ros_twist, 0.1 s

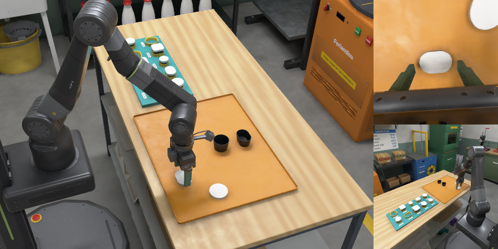R 435 -282 853, 0 0 -100, -1 -100 0, 81. Base. Camera 69 -1273 2015, 27 69 -67, 94 -35 1

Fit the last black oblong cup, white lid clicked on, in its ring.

twist: {linear: {x: 0.008, y: -0.002, z: -0.024}, angular: {x: 0.00, y: 0.00, z: 0.00}}
gripper: {position: 0.081}
cmd_vel: {linear: {x: 0.000, y: 0.000}, angular: {z: 0.00}}
